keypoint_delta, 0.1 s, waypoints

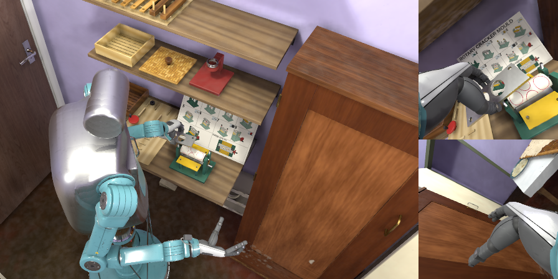R 180 1222 576, 67 -13 73, 73 31 -61, 96, tips 15 -12 123, 21 106 124, 4 106 125. L -46 1333 1103, 22 97 9, -41 18 -89, 52, tips 15 -14 125, 21 -80 125, 4 -81 126. Base. Camera 1534, 6 77 63, 100 -8 0

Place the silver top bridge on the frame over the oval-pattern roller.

R500500500500501500500501500 L564501482475498497465516473t502467492i500522496m500512498 B500500500
